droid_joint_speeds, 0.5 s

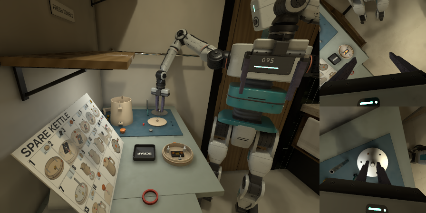R joints 45 130 -107 115 101 -32 -26, 52 -577 832, 0 1 -100, -1 100 1, 30. L joints 110 3 -84 74 -72 102 -106, 439 -37 1137, 0 0 -100, 0 100 0, 128. Torso joints 394. Base. Camera 1043 -163 1261, -86 -36 -35, -40 91 5

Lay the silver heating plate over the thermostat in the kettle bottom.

[0.00, -0.02, -0.02, -0.01, -0.01, 0.02, 0.00, 1.00, 0.00, 0.00, 0.00, 0.00, 0.00, 0.00, 0.00, 0.00, 0.000, 0.000, 0.000, 0.000]
